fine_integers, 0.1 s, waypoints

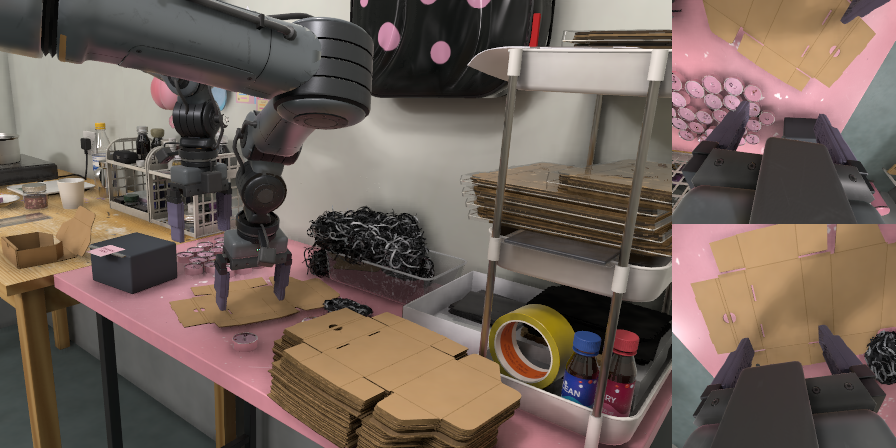R 508 -68 33, 9 22 -97, 93 -36 0, 94. L 528 93 113, 0 0 -100, -100 0 0, 94. Base. Camera -92 -762 415, 74 62 -27, 65 -76 3
50840,-6826,3259,-24642,-16970,-2988,9400,52791,9313,11273,22199,-22226,86,9400,0,0,0

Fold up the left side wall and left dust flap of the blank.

50873,-6899,1829,-24644,-16974,-2976,9400,52800,9309,11264,22098,-22259,176,9400,4,23,-2
